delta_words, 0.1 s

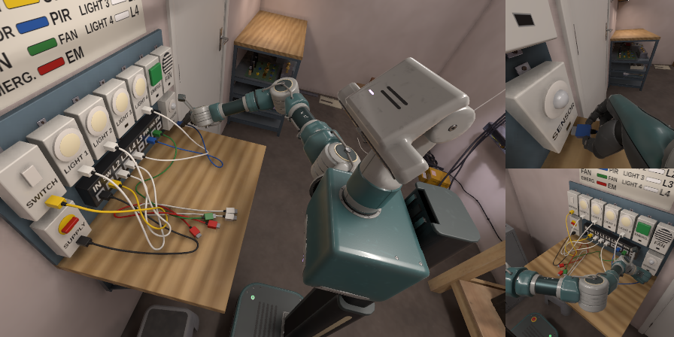R -224 673 915, -63 76 14, 20 -1 98, 8, tips 10 31 124, 16 63 126, 6 45 63, -10 43 56, -22 42 51. Base. Camera 738, 11 71 70, 99 -15 0

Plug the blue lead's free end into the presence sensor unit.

R right 0 tipnear 1 cw 1 tipleft 1 close 8t502515496i502486496m500500500r500500500l501500500 B500500500
